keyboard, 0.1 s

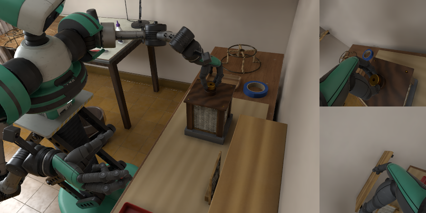R -133 390 330, 92 -9 39, 40 10 -91, 96, tips 15 -12 123, 23 106 124, 6 106 125, -10 40 67, -22 39 60. L 137 507 727, 1 100 -1, -88 0 -47, 25, tips 15 -26 124, 24 -66 125, 6 -67 125, -10 -43 56, -22 -42 51. Base. Camera 1533, -6 63 77, 100 10 0

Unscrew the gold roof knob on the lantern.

L> q9 x15 thumb 1 -2 0 index 0 2 0 middle 0 1 0
